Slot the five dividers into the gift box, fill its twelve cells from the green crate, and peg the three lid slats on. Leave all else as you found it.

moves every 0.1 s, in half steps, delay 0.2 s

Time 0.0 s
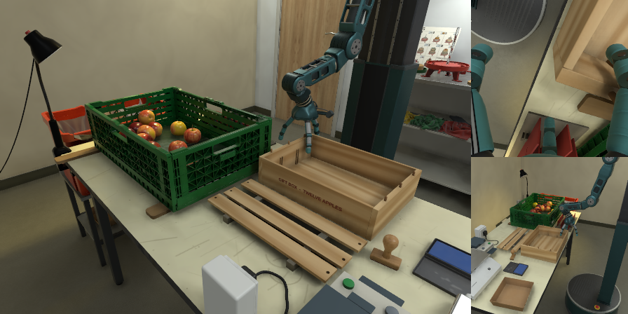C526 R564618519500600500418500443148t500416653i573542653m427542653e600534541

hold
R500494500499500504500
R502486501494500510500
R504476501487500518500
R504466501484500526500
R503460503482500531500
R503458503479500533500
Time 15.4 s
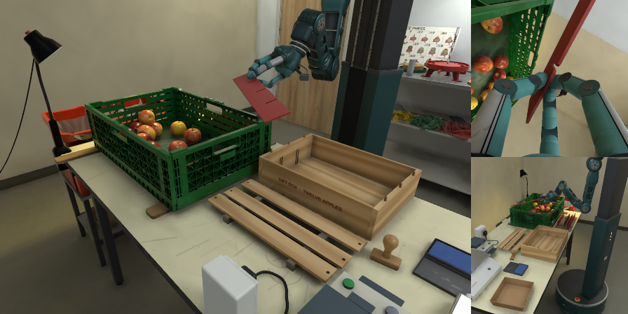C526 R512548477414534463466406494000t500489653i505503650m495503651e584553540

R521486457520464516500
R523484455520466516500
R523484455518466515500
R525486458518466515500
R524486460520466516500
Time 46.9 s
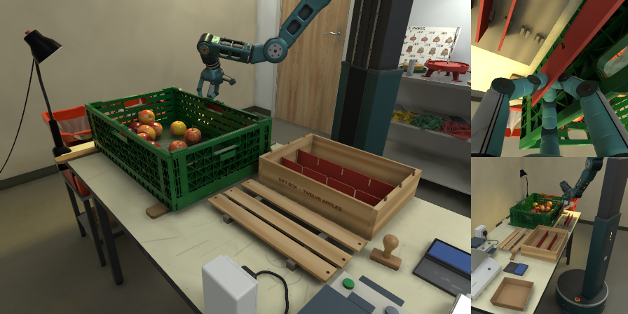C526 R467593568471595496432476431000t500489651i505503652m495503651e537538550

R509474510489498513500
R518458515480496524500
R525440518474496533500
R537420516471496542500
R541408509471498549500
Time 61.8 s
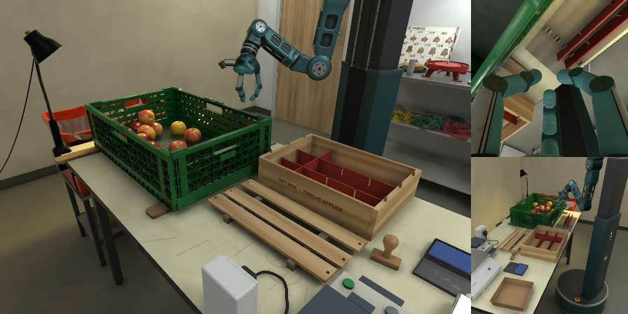C526 R509581537499600498559502581024t500479653i517510652m482510653e579553545

R500586522503510499500
R500566506
R499540502
R500518500
hold
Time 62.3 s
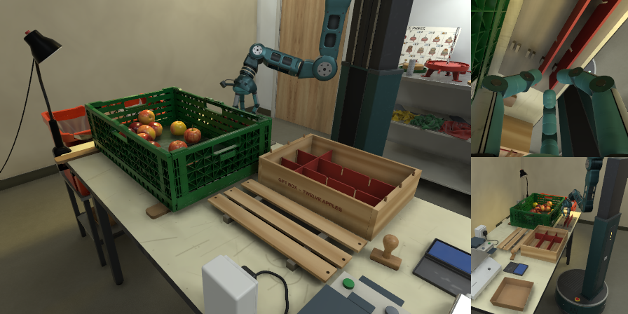C526 R509602549501600499573500568024t500479653i517510652m482510653e584553544

hold
R500514500
R498530499
R498542499
R498544499
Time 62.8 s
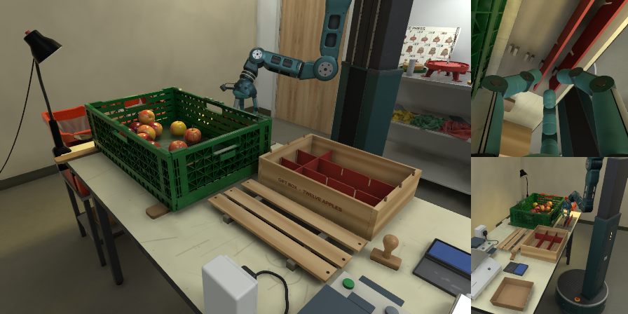C526 R509606549500600500573500568024t500479653i517510652m482510653e585553544

R500540500
R500532500499502502500
R500516500
hold
R500500500
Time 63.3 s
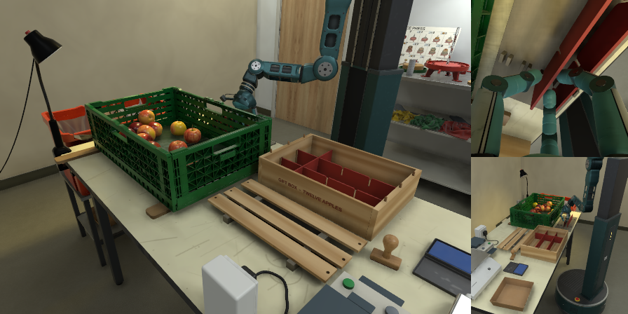C526 R509617549500600500574500567024t500479653i517510652m482510653e585553544

Rt500504500i498499500m503499500
Rt500506500i496498500m504497500
Rt500506500m505497500
Rt500506500i496498500m505497500
Rt500506500i496498500m505497500
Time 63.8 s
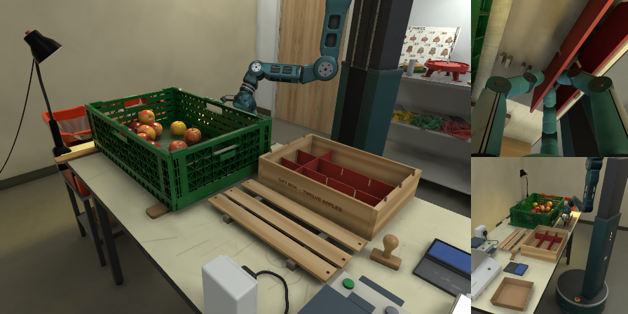C526 R509617549500600500574500567018t500484653i515509652m485509653e585553544

Rt500506500i496498501m505497500
Rt500501499i496498500m505497499
Ri500500499m506496499
Rm506496499
Rt500503499i498499499m502499499
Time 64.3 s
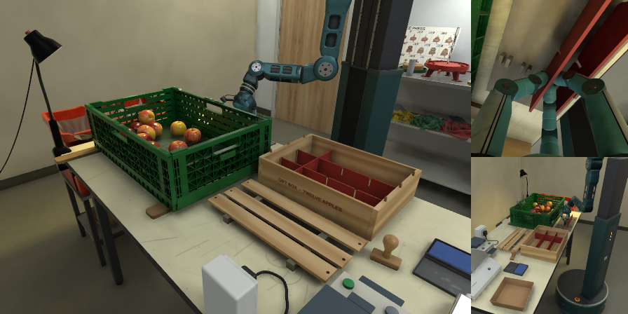C526 R509617549500600500574500567008t500488653i511506653m490506653e585553544

Rt500515493i483490491m516491489
Rt500526484i470483477m529483474
R500498500t500533476i465480467m536479463
R500486500m534480465
R500470500m534480465
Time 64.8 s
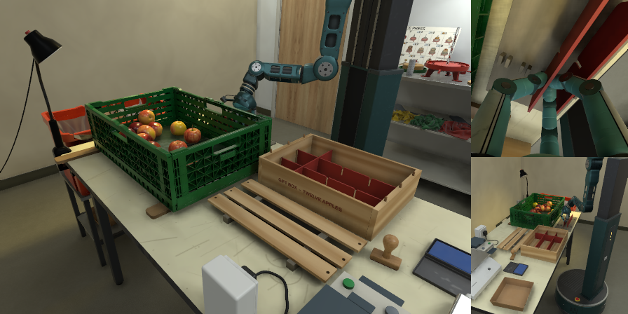C526 R509617549500600500574500567000t500489653i506503650m494503651e585553544

R500454500
R502440501
R502428501
R500424500
R500438500
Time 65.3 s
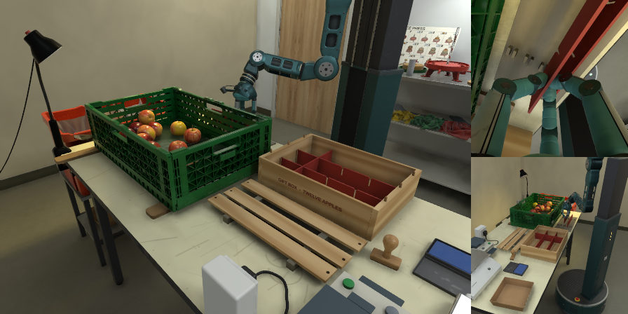C526 R509607549500600500574500567000t500489652i505503650m495503651e586553544

R500460500
R498480499
hold
hold
hold
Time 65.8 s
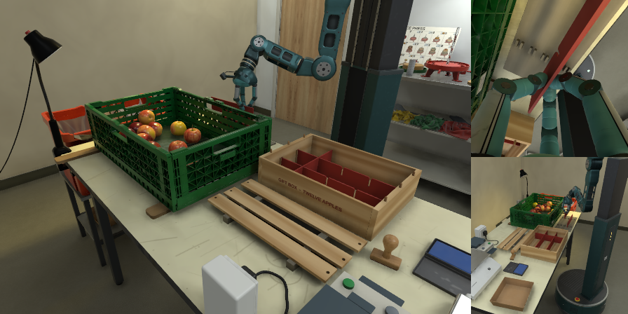C526 R509593549500600500574500567000t500489652i505503650m495503651e583553544

R503484493502496501500
R506464485502494501500
R509436471501490503500
R514414458502486505500
R520402443502480507500
R523400428502474507500
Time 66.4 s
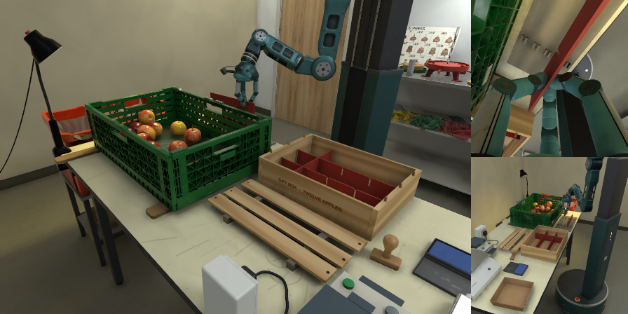C526 R510585546499600501571500571000t500489652i505503650m495503651e583553544

R529416408498464506500
R533440393494456504500
R540466385493450502500
R550486382494446500500
R566496384494442498500
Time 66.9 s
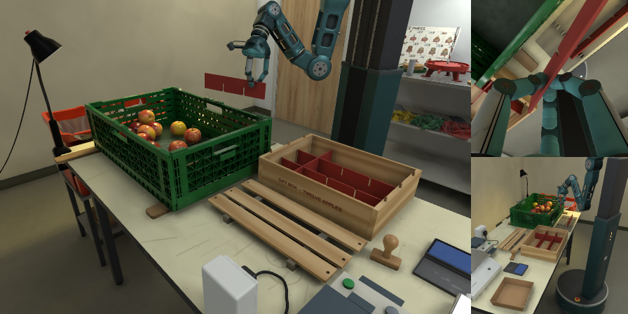C526 R517562524492600499547505588000t500489652i505503650m495503651e576553543

R578500391494440498500
R589500401494440500500
R598502413492440499500
R608510426495440496500
R613522434498440495500
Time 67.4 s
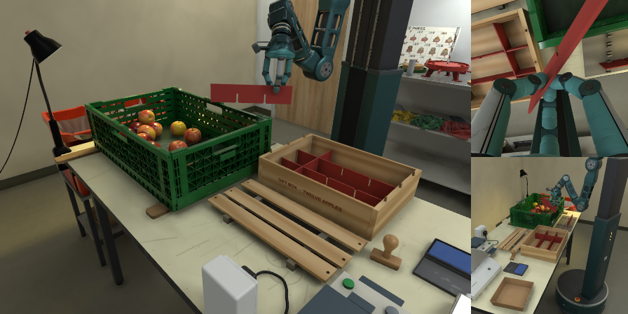C526 R532560496494600493501507600000t500489652i505503650m495503651e577553538

R615536446501440498500
R616548454503440499500
R617556463506442500500
R612564470507444503500
R591574481505454504500
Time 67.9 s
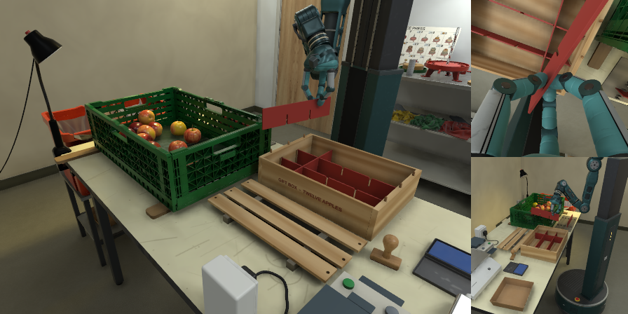C526 R566567476500600491443508582000t500489652i505503650m495503651e583553539

R564578490503466503500
R536566497502480501500
R513548499
R502526501
R500510500
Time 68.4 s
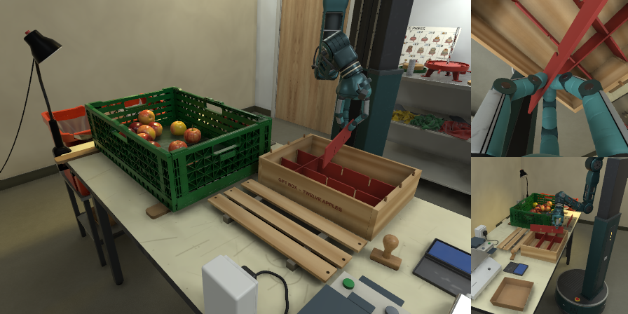C526 R587586472499600497417500556000t500489652i505503650m495503651e586553543

hold
R500500500
R500502500
R500510500499500502500
R498522499
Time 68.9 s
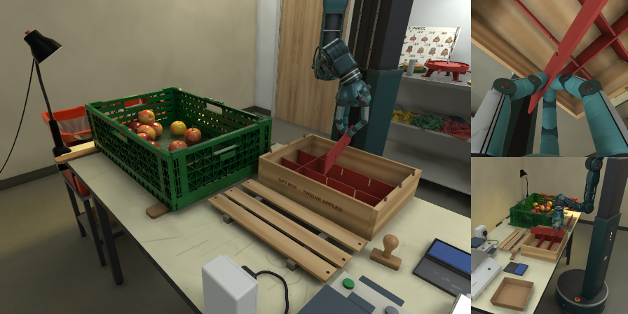C526 R587589472499600497417501555000t500489652i505503650m495503651e586553544

R500528500
R500530500
R503528499500504500500
R505524498500508500500
R511516494500518500500
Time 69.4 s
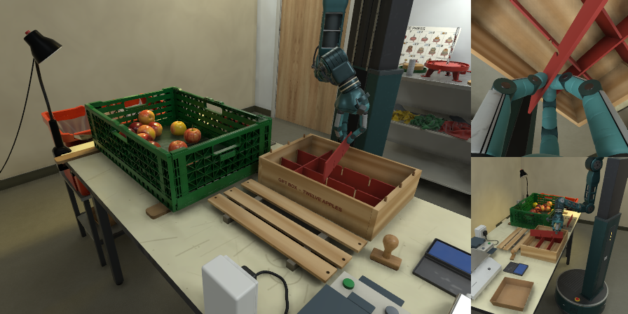C526 R587596471499600497417501556000t500489652i505503650m495503651e586553546

R515510489500528500500
R516506487500528500500
R512506490500522500500
R507516494498512499500
R503526499498506499500
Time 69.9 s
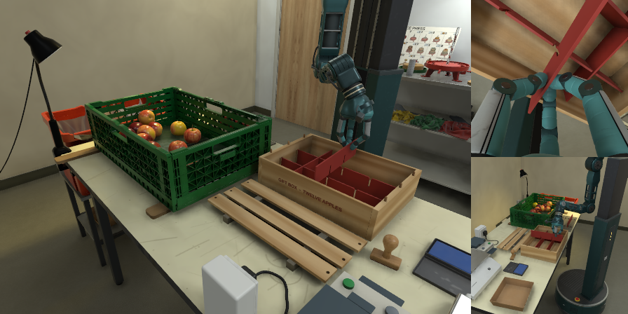C526 R590600469498600498428500570000t500489652i505503650m495503651e586553547

R500538500
R500548500
R500552500
R500548500
R499538502
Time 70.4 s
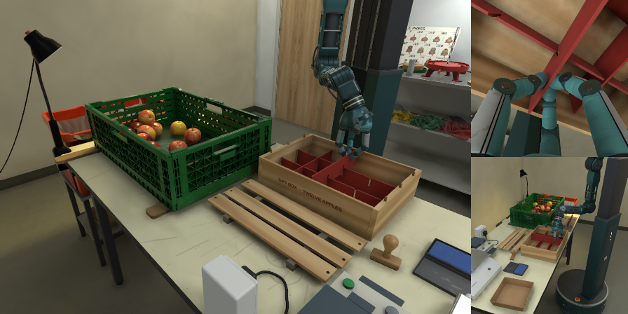C526 R591610468498600498433501574000t500489652i505503650m495503651e586553548

R499526502
R500514500
R500504500
hold
hold
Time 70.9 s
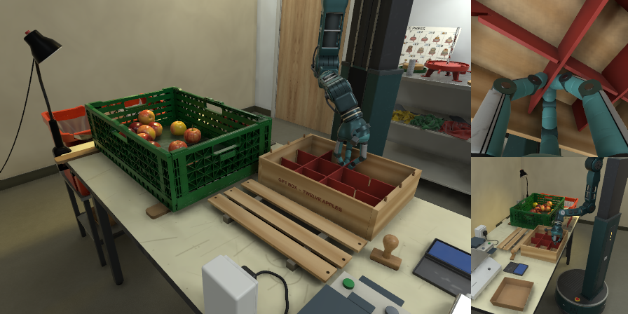C526 R591618469498600498433501574000t500489652i505503650m495503651e586553548

R500500500t500525484i474485478m527484476
Rt500509496i490494494m510494494
Rt500499500i501500500m499500500
Rt500499500
Rt500499499i501501499m499501499
Rt500499499m499501499
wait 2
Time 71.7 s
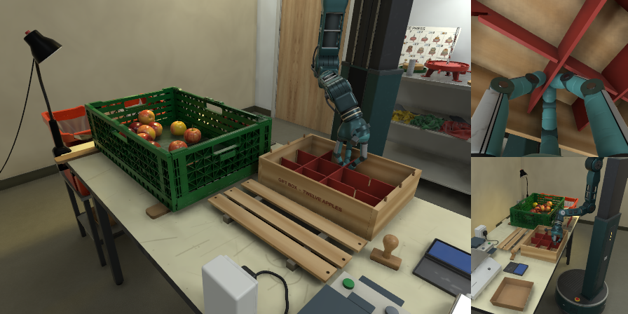C526 R591618469498600497433501574004t500486653i507504650m492504651e586553548

R500498500t500498500i503502501m497502500
R501484498t500494500i509505502m492505501
R501468498i510506502m492505501
R501446498t500497500i507504502
R497426503
R481416516503510497500
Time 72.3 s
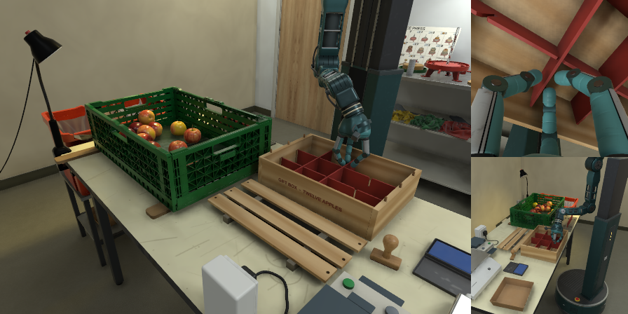C526 R591614468498600497433501574019t500480652i514508651m486508652e586553549

R460418532507520494500
R433442551512532492500
R413470570514542491500
R409488581514546492500
R410492583513548494500m499500500
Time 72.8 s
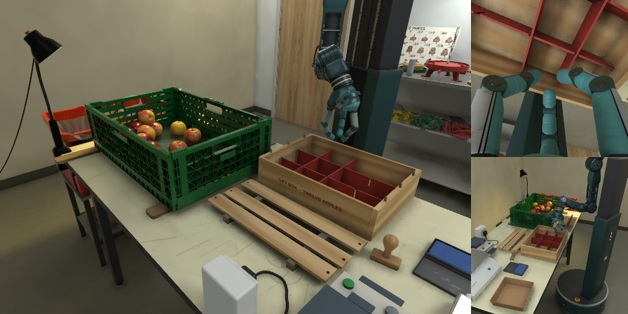C526 R582594475502600501444500583023t500479652i517510652m483510652e588553551

R410494585514548497500
R411496586513548501500
R413496589510548502500
R414494591507550503500
R416494592507550505500
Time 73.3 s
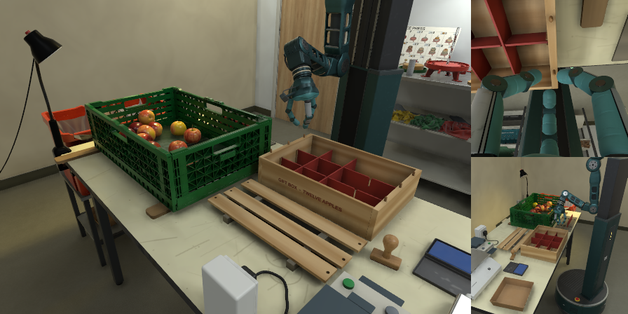C526 R556591501511599509490492599024t500479652i517510652m483510652e596552553

R419494595506548507500
R422494597505548508500
R424496597503548510500
R425496600502546511500
R426498602499546513500
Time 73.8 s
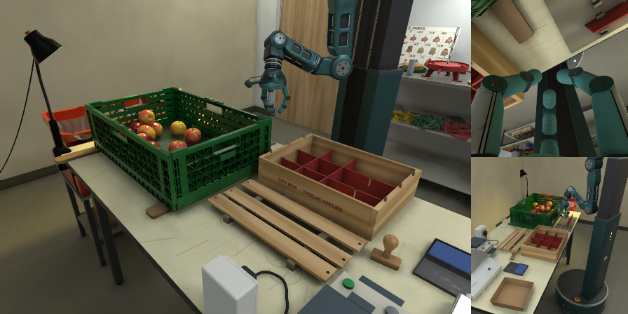C526 R534589527511599506536490593024t500479652i517510652m482510652e597552545

R430508604497546514500
R439522597497544514500
R460552564498528510500
R482574530500514506500
R494566510
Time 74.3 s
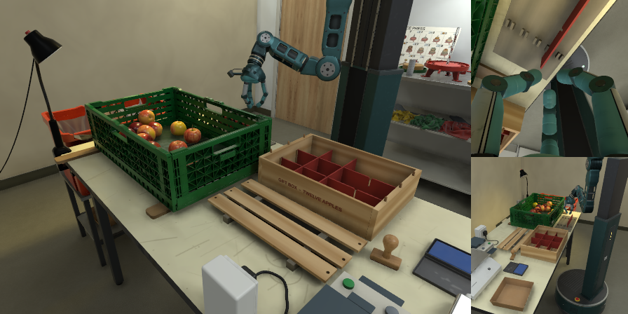C526 R516592553502600500571499570024t500479652i517510652m482510652e588553543

R499546502
R500524500
R500508500
hold
hold
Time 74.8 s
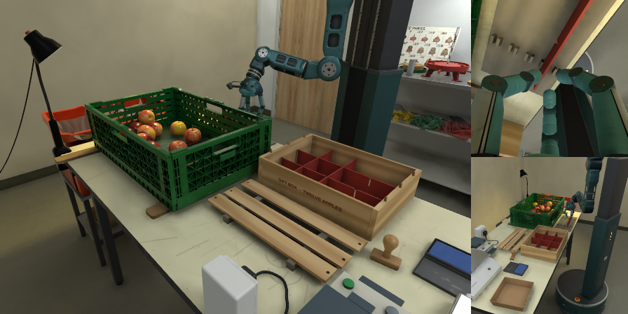C526 R515605555500600500574500567024t500479652i517510652m482510652e589553542

R500514500
R498530499
R499540497
R499542497
R500540500
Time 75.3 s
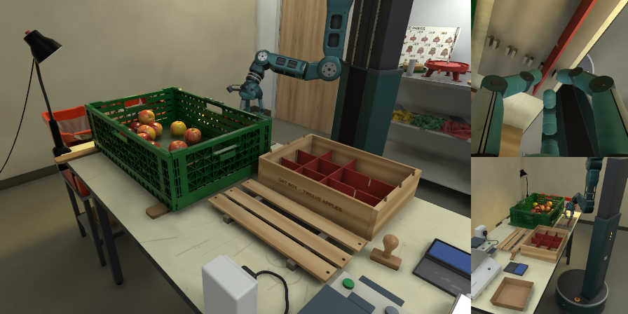C526 R515609555500600500574500567024t500479652i517510652m482510652e589553542

R500530500
R500516500
hold
hold
R500500500t500503500i498499500m502499500
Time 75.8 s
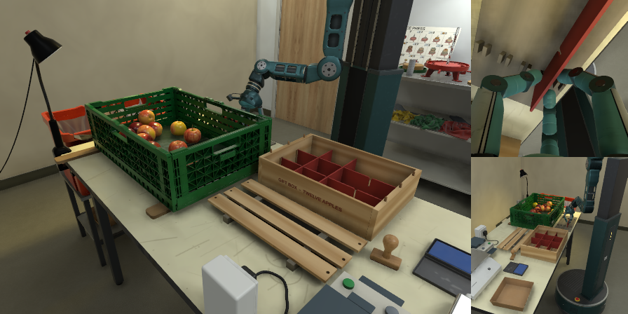C526 R515617555500600500574500567024t500479652i517510652m482510652e589553542

Rt500505500i496497500m504498500
Rt500505500
Rt500505500i495497500m504498500
Rt500505500i495497500m504498500
Rt500505500i495497500m504498500
Rt500505500i495497500m504498500
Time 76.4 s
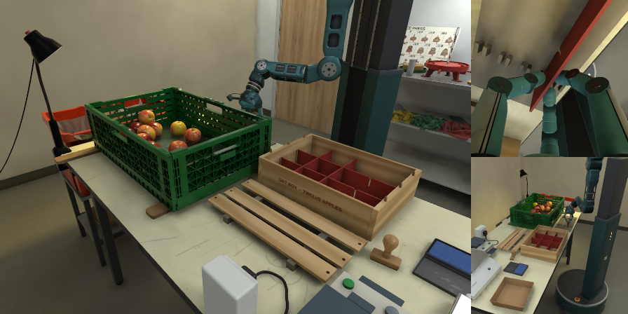C526 R515617555500600500574500567014t500485652i513508653m486508652e589553542

Rt500500499i495497499m504498500
Rt500499499i494496499m499500500
Rt500509495i490494494m508495495
Rt500523488i477486481m522487483
Rt500532479i466481467m533481470
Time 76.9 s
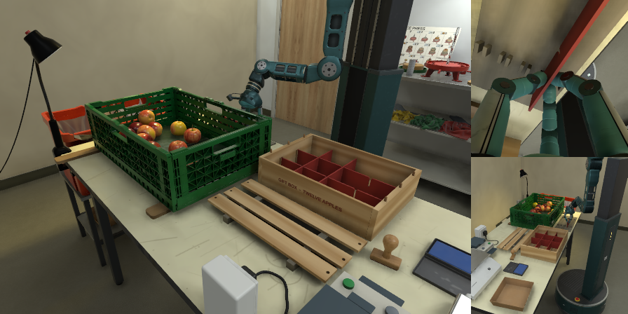C526 R515617555500600500574500567006t500487653i509505653m490506653e589553542

R500498500t500534476i465480463m533481468
R500486500i465480464
R500470500
R499454502
R499440502
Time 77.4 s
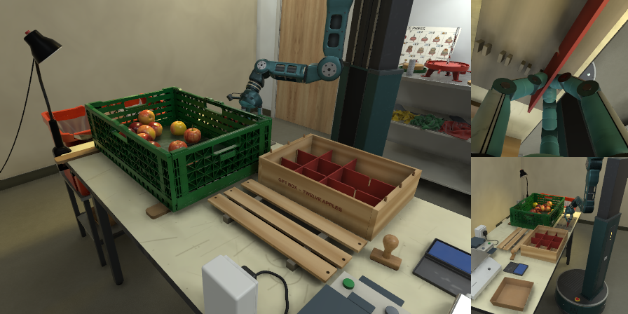C526 R515616555500600500574500567000t500489652i505503651m495503649e589553542

R500428500
R500424500
R500438500
R500460500
R500480500
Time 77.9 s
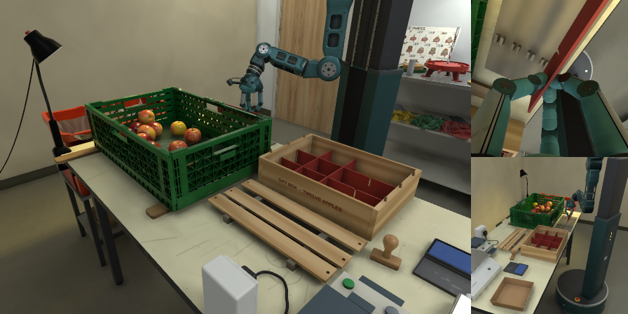C526 R515599555500600500574500567000t500489652i505503651m495503649e589553543

hold
hold
hold
R499484491502496501500
R499466480504490501500
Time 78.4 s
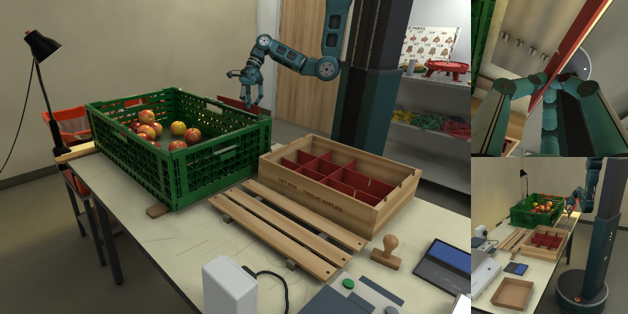C526 R515593555500600500574500567000t500489652i505503651m495503649e587553543

R501442464503484503500
R504422450504478506500
R506410434506472507500
R507408419503468508500
R509420403497466507500
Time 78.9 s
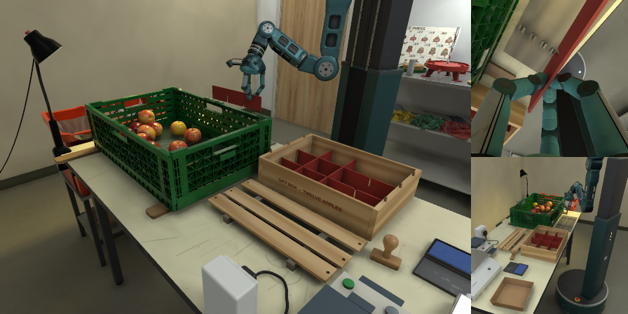C526 R515581548497600503565500576000t500489652i505503651m495503649e585553544

R514440392493464506500
R520460381491462501500
R528476378491460496500
R538488378492458493500
R546494379495454492500
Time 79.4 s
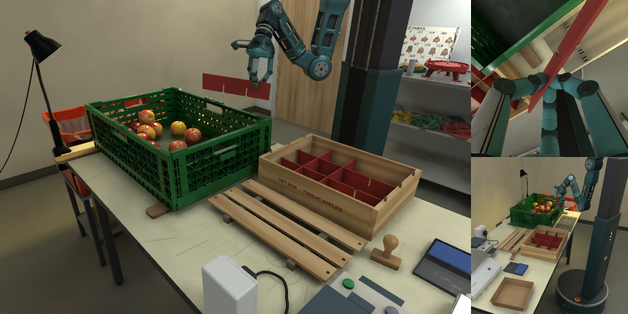C526 R518562520490600499537504593000t500489652i505503651m495503649e576553543

R558498383498452495500
R568502389499452497500
R582504397500450500500
R593508407504448501500
R602516419504448501500
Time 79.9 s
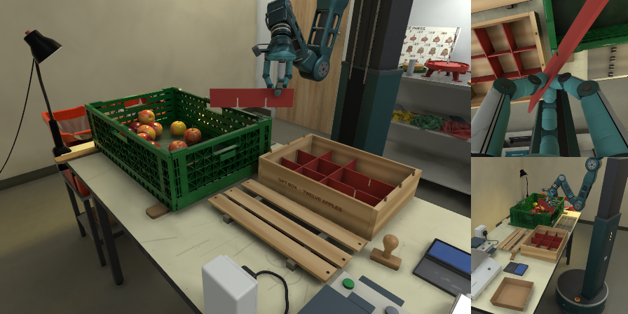C526 R532560488496600495496505600000t500489652i505503651m495503649e572551534

R606522429504448500500
R613528440503452497500
R616532448502456494500
R618536455502460494500
R620540460500462496500
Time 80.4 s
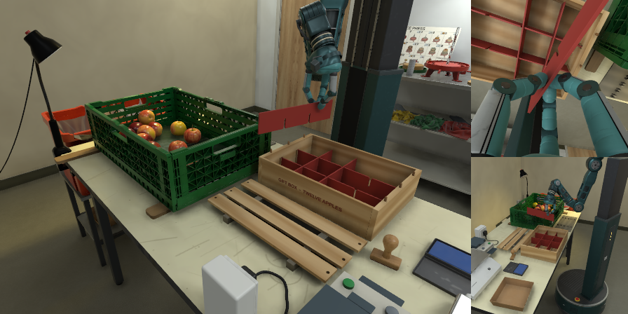C526 R563566465497600499446500584000t500489652i505503651m495503649e577551527

R620542467497462497500
R615546473497464497500
R594558483496472499500
R568568490498480499500
R538562495498488499500
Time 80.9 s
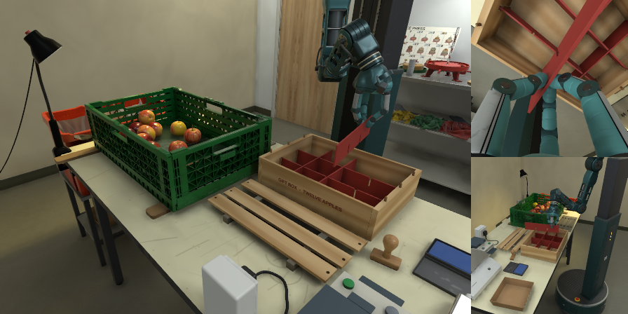C526 R595577456499600498421501561000t500489652i505503651m495503649e584551525

R513548499
R502526501
hold
hold
hold
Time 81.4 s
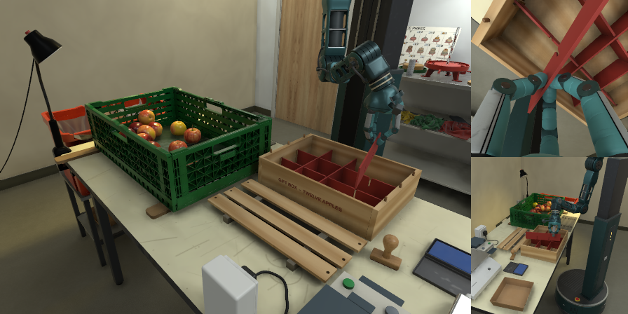C526 R602589455499600498416501555000t500489652i505503651m495503649e586552529

R500512500
R500524500
R500530500
R500530500
R502528501500504500500
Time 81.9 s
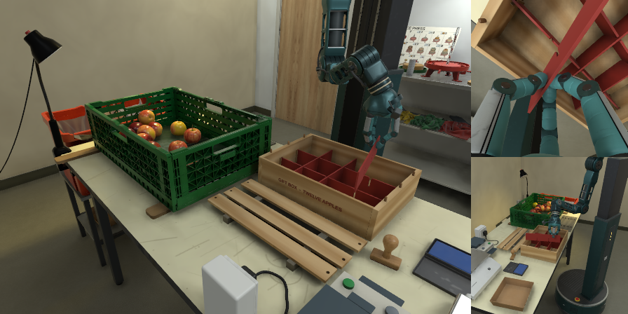C526 R602592455500600498417501555000t500489652i505503651m495503649e586552529

R505524498500508500500
R511516494500518500500
R517508489500528500500
R516506487498528499500
R512508490497522501500
